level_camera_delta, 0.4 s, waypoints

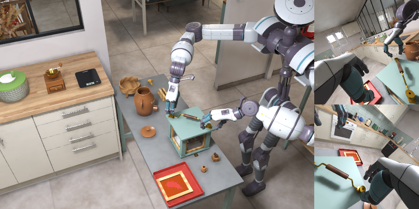R 83 1247 1375, 1 100 0, -42 0 -91, 40, tips 22 27 154, 33 88 154, 9 88 154. L 280 1181 1157, -32 94 12, 95 31 7, 60, tips 22 -18 153, 33 -98 154, 9 -98 155. Base. Camera 1514, -1 66 75, 100 1 0

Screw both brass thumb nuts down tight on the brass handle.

R499501499500575501501t500500500i500500500m500500500 L499500500500500500501t500500500i500500500m500500500 B500500500
